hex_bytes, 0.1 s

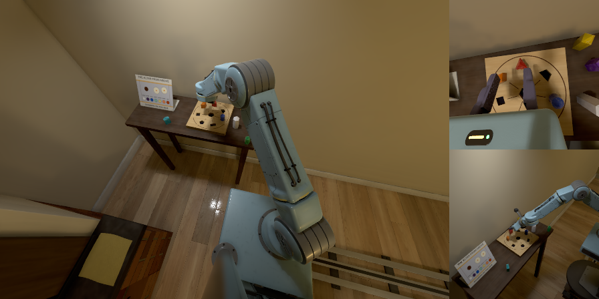R -53 573 669, 14 72 68, 98 -1 -19, 43. Camera 698, 0 87 50, 100 0 0

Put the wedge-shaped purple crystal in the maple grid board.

7C990482A8517A57A361B
